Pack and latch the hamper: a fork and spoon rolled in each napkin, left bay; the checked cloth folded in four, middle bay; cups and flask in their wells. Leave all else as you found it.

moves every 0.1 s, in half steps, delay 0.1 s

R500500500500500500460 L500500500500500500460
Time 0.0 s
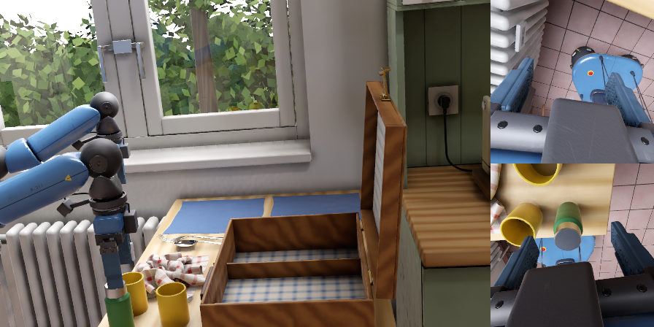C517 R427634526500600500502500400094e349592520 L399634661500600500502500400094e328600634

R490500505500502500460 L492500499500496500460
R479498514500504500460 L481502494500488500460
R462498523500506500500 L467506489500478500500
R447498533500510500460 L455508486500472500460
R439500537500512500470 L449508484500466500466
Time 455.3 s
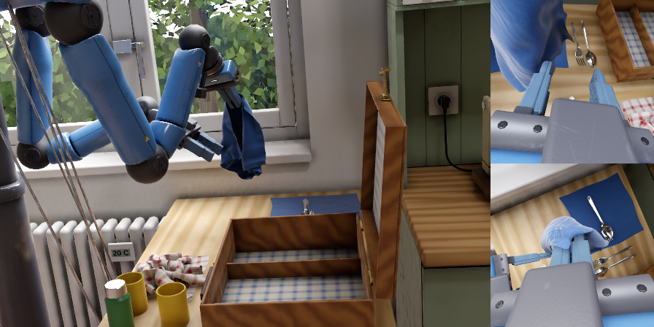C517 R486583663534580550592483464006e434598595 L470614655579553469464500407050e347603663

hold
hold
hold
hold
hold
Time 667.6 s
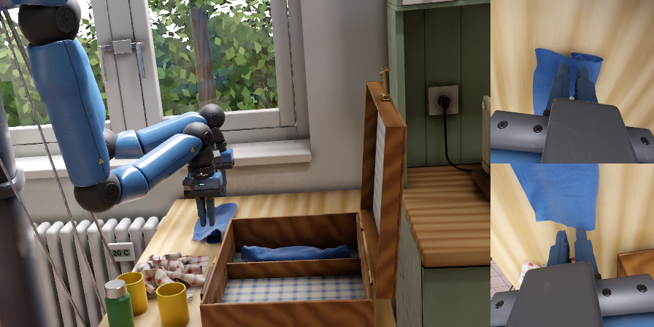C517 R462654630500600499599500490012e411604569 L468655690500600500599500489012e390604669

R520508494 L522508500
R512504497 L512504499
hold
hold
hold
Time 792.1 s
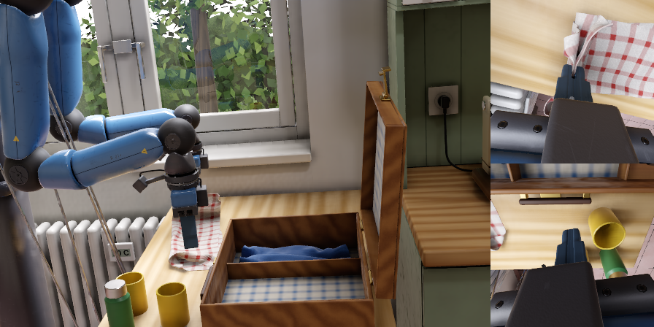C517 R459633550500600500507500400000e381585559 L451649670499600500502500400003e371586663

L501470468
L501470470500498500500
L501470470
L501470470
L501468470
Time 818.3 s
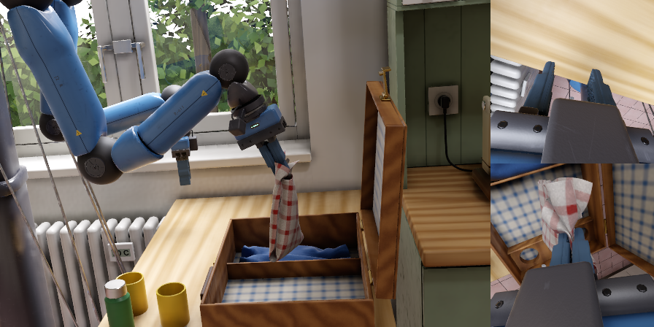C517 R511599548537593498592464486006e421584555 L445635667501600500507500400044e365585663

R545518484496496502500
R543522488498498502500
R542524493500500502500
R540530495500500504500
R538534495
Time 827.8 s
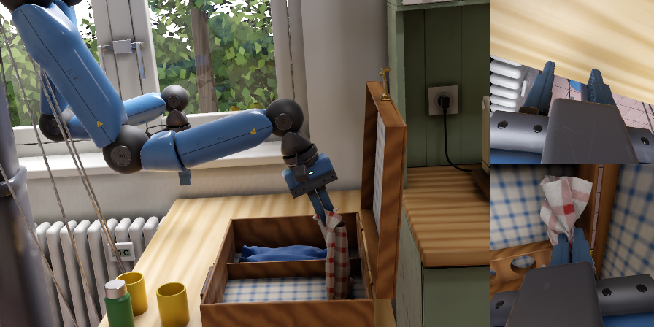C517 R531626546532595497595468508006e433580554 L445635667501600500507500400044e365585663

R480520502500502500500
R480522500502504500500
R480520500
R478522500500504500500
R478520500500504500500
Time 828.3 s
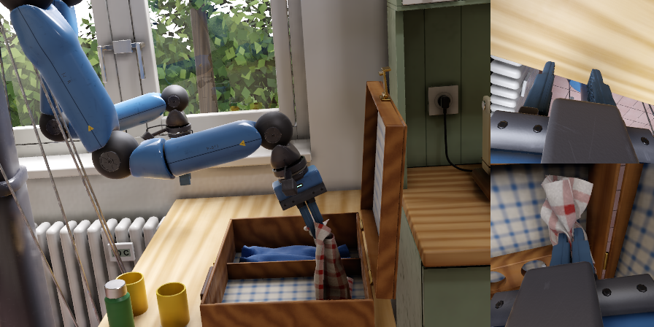C517 R525631546532595497595468506006e427582554 L445635667501600500507500400044e365585663

R480520500502502500500
R480520500502502500500
R478520502500504500500
R478520502500504500500
R480520500
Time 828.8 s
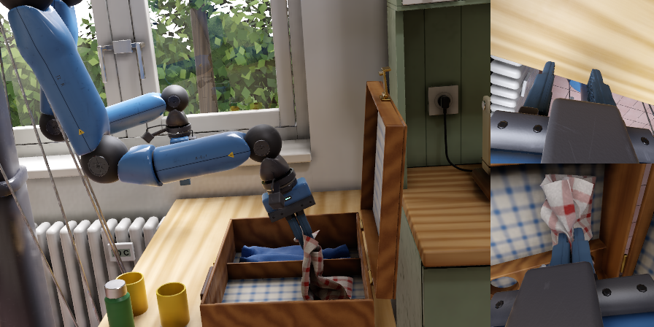C517 R519637546532595496595468502006e421584555 L445635667501600500507500400044e365585663

R478522500502502500500
R478520502
R478520502500504500500
R478520500500504500500
R480520500502502500500
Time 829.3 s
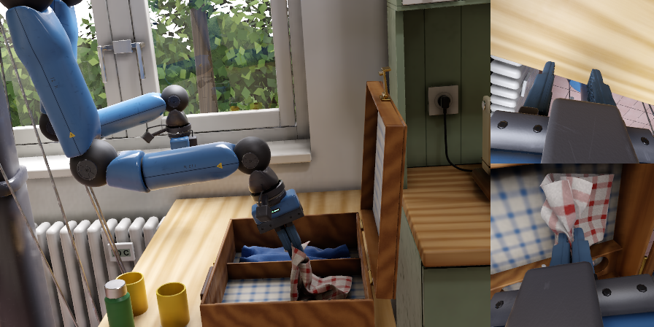C517 R513643547532595496595468499006e415585555 L445635667501600500507500400044e365585663

R484514499502502500500
R490508501
R494504500
hold
R500500500
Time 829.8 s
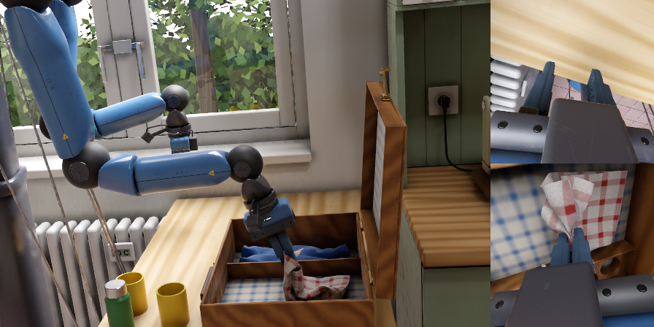C517 R510647547532595497595468497006e411586556 L445635667501600500507500400044e365585663

hold
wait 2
R496502500
R494506500
R490510501500502500500
R486512501
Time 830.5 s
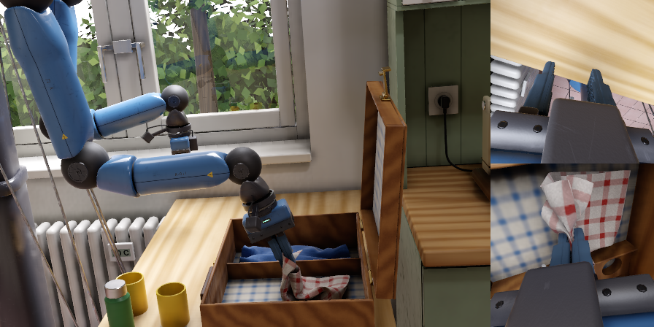C517 R509648547532595497595468497006e411586556 L445635667501600500507500400044e365585663

R484512501500502500500
R484512499
R484514499502502500500
R486514499502504500500
R486514501
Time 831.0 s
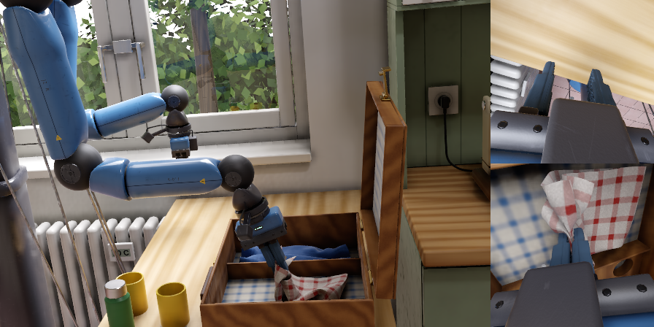C517 R505651547532595497594468495006e407586556 L445635667501600500507500400044e365585663

R484514501500502500500
R484514499500502500500
R486514499500502500500
R486514499502502500500
R484514499502502500500
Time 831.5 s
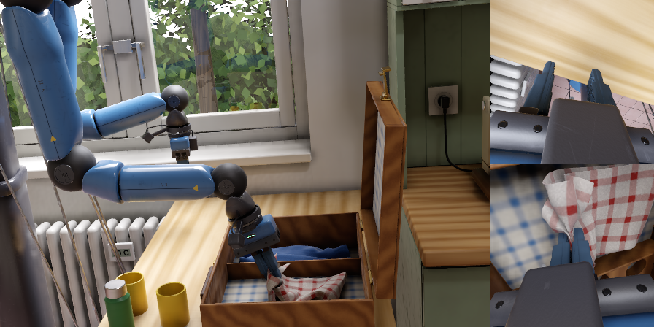C517 R501655547532595496594468493006e404587556 L445635667501600500507500400044e365585663

R484514499500504502500
R486512499
R490508501500502502500
R492506501
hold
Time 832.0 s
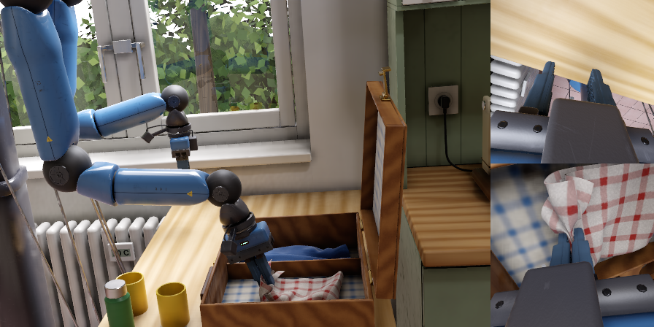C517 R497659547531595496595469490006e401587556 L445635667501600500507500400044e365585663

hold
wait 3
R494500500502500506540
R490500499503500512540
R484500499501500518540
R480500502502500522540
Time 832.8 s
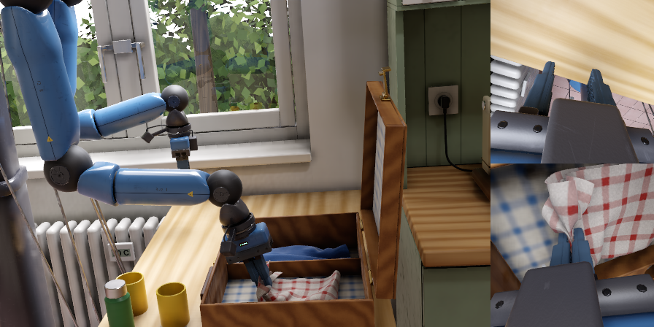C517 R496659547527596497596473490006e402587556 L445635667501600500507500400044e365585663

R478500502504500526540
R478500502504500526530
R484500501501500518500
R490502501501500512500
R494500500
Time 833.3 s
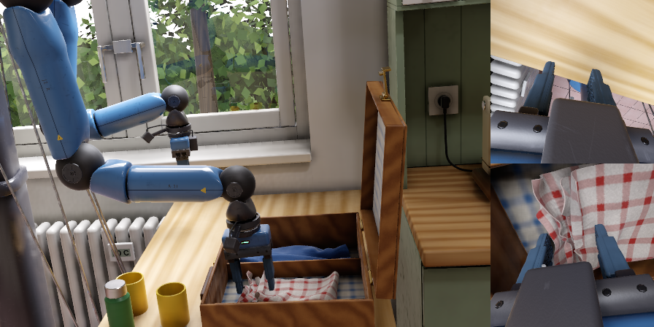C517 R490659547506600500599494489056e408586556 L445635667501600500507500400044e365585663

R498498500500500502500
hold
hold
hold
hold
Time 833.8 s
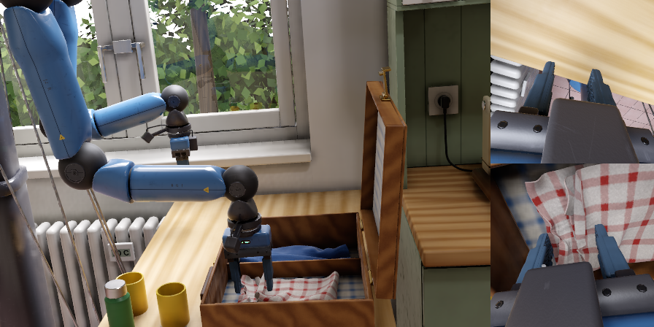C517 R490659547504600500599496489056e409586555 L445635667501600500507500400044e365585663

hold
hold
R496500500500500502474
R492502501500500504500
R490502501500500506500
R488500501501500508500
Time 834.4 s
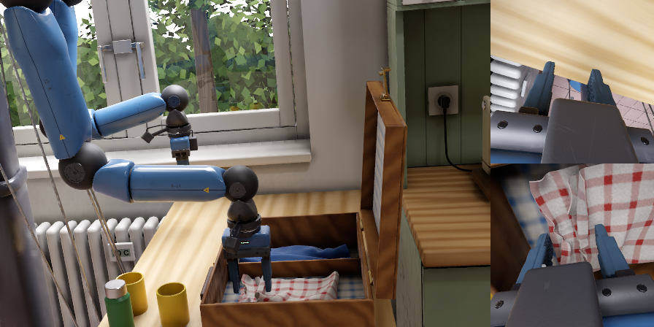C517 R489659547502600500599498489051e410586555 L445635667501600500507500400044e365585663

R486500499501500510500
R486502499501500510500
R488502501501500508500
R488502501501500508500
R486504501501500508500
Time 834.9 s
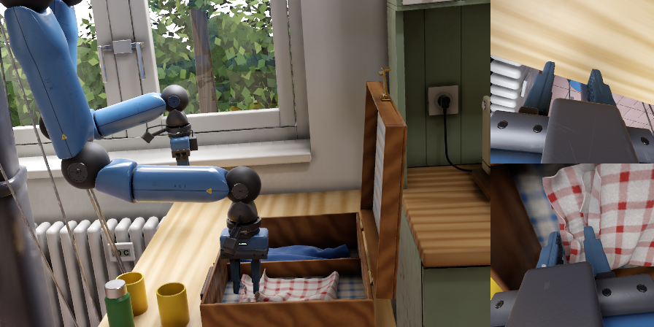C517 R485660547493600501599507489030e411586555 L445635667501600500507500400044e365585663

R486504501500500506500
R486504501500500506500
R488504499500500506500
R492504499500500506500
R494502500
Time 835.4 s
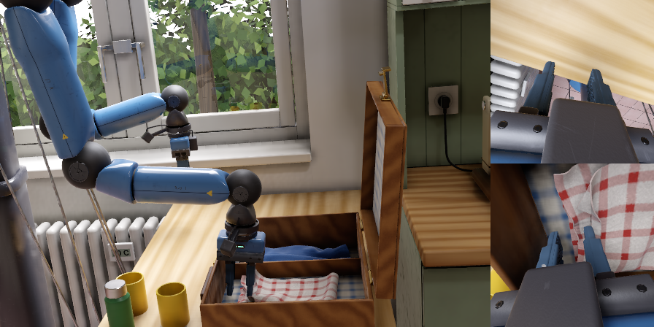C517 R482661547487599501599513489030e411586555 L445635667501600500507500400044e365585663

hold
hold
hold
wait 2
R500492500
R500482500500500498500
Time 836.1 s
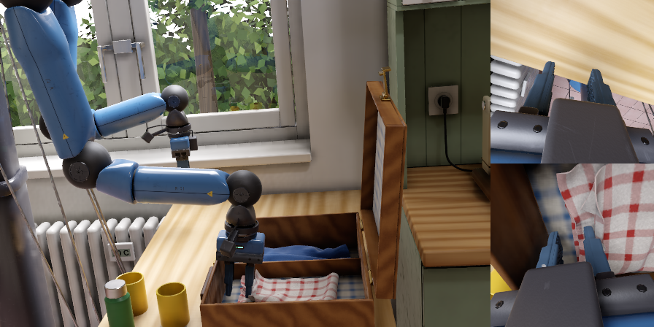C517 R481661548486599502598514489030e412586555 L445635667501600500507500400044e365585663

R502472500500500496500
R502466500500500494500
R506464498499500492500
R506464498499500492500
R508464497499500490500
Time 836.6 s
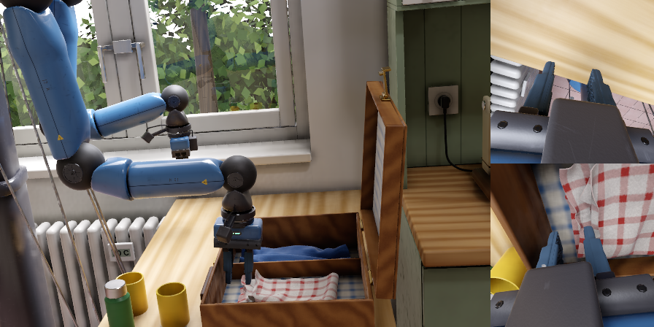C517 R482653547492600501599508489030e408586556 L445635667501600500507500400044e365585663

R508464497499500488500
R506472498499500492500
R504482498500500494500
R504492500
hold
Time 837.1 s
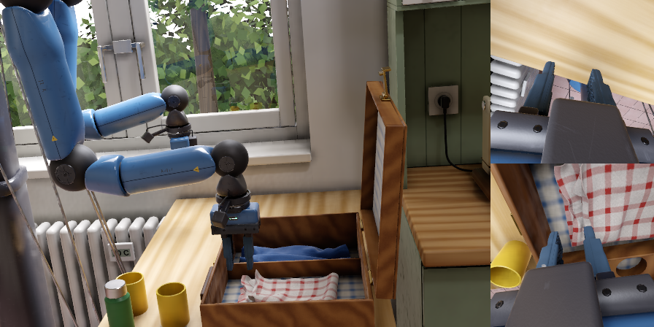C517 R484645547500600500599500489030e405587556 L445635667501600500507500400044e365585663

hold
hold
R504500502500508500506
R508500503498516500500
R512500505498524500500
R514502505500532500500
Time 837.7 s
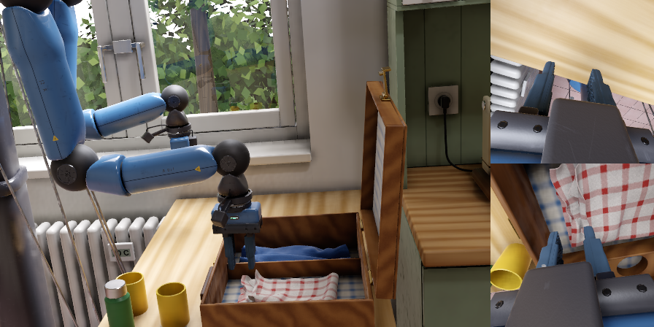C517 R485646547500600500599500484030e406586556 L445635667501600500507500400044e365585663

R517504507500536500500
R517504507500536500500
R517504507500534500500
R517504507500534500500
R514504505500534500500
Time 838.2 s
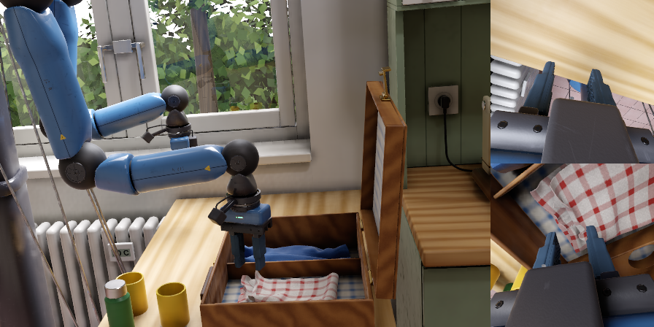C517 R489647549499600500588500453036e410586556 L445635667501600500507500400044e365585663

R514506505500536498500
R515506507500536498500
R515506507500534500500
R514506505500534500500
R514506505500534500500
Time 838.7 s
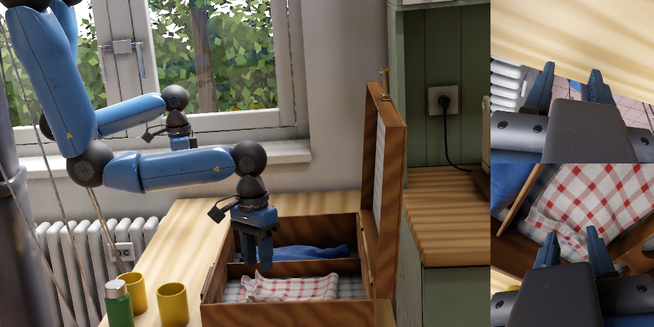C517 R493648550500600499568500426036e414585556 L445635667501600500507500400044e365585663

R514506505500534500500
R514506505500536500500
R514508505500536500500
R514510505500534500500
R512510505500534500500
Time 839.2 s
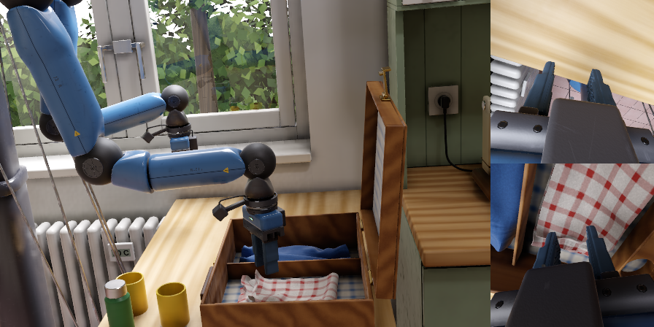C517 R498650552499600499539500408036e418584556 L445635667501600500507500400044e365585663

R510510505500534498500
R508514505500536498500
R506518503500536500500
R500522506500532500500
R495526506500530500500
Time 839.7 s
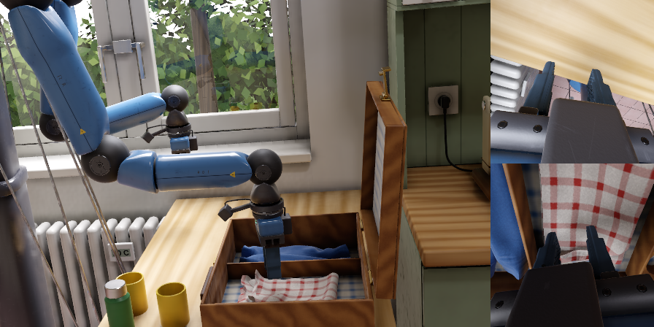C517 R500654553500600499507499400036e422584556 L445635667501600500507500400044e365585663

R486526505500522500500
R478520504500512500500
R470512504
R468506503
R474502502
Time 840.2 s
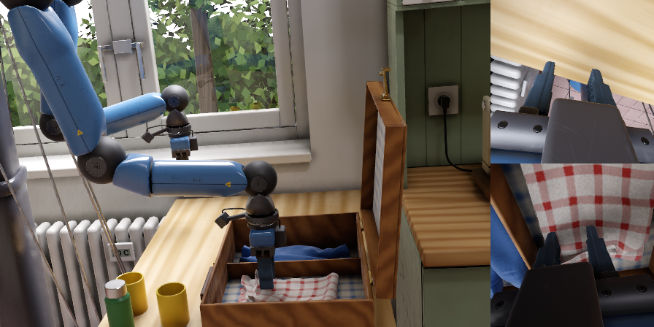C517 R496660554499600499490499401036e418584556 L445635667501600500507500400044e365585663

R482500501
R492500501
hold
hold
R500500500
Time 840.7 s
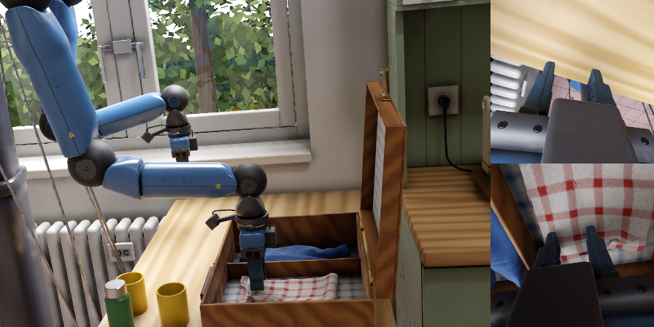C517 R492660555499600499490499401036e414585557 L445635667501600500507500400044e365585663

R498500500
R494500500
R492502501502502498500
R492504503
R492506503
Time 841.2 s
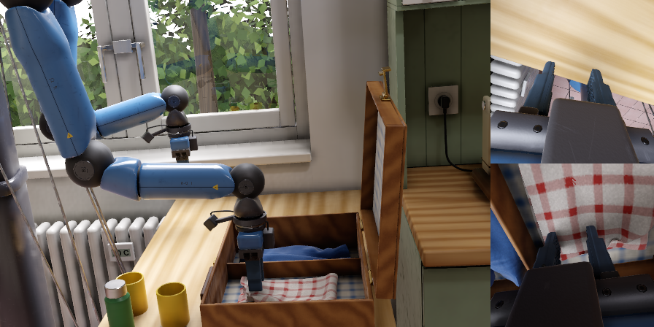C517 R491661555500600500489500401036e413586556 L445635667501600500507500400044e365585663

R494508500
R496508500
R498506500
hold
hold
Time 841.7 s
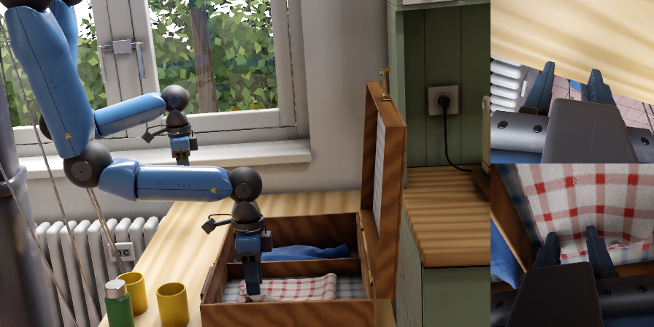C517 R490663555500600500489500401036e412586557 L445635667501600500507500400044e365585663

hold
hold
hold
hold
hold
R500502500
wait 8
R500492500
R498484500
R498476500500498500500
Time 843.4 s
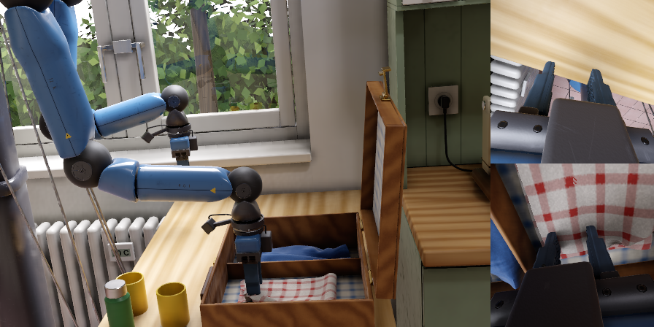C517 R490662555500600500489500401036e412586557 L445635667501600500507500400044e365585663

R500468500
R500464500
R498464498
R498466496
R496466494
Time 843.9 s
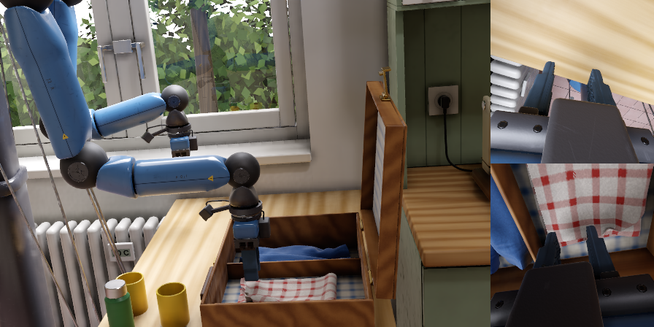C517 R489654555501600500490500401036e410586557 L445635667501600500507500400044e365585663

R494466495
R494468495
R496474494
R496484496
R498492498
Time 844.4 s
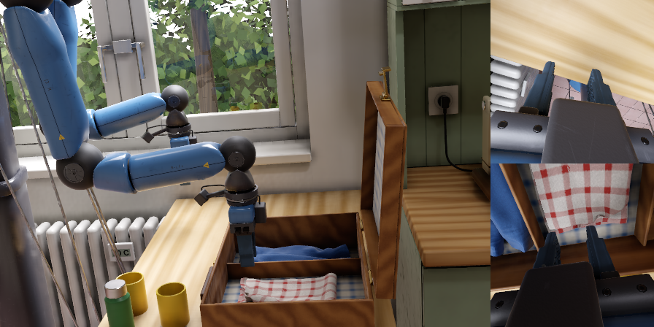C517 R488645554500600500490500401036e408586556 L445635667501600500507500400044e365585663

hold
hold
hold
R498492502500508500540
R497484506500516500540
